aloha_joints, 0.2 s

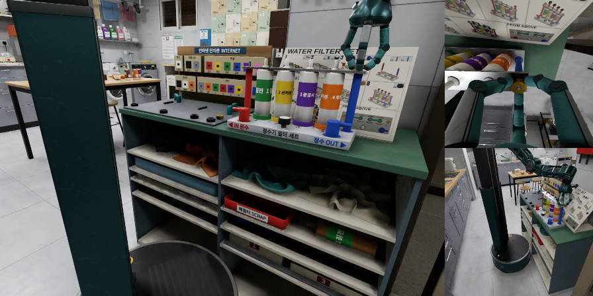R joints 23 44 47 37 -108 69, 558 -132 974, 0 0 -100, 8 -100 0, 26, tips 0 -21 152, 18 10 152, -19 11 153. Torso joints 825. Base. Camera -57 -603 983, 39 85 -35, 91 -41 2
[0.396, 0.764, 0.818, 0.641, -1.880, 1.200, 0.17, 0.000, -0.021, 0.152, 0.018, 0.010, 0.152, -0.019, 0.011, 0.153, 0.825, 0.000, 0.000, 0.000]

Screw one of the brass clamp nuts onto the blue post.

[0.413, 0.626, 1.083, 0.699, -1.695, 1.640, 0.05, 0.000, -0.008, 0.145, 0.000, 0.000, 0.141, 0.000, -0.001, 0.141, 0.825, 0.000, 0.000, 0.000]
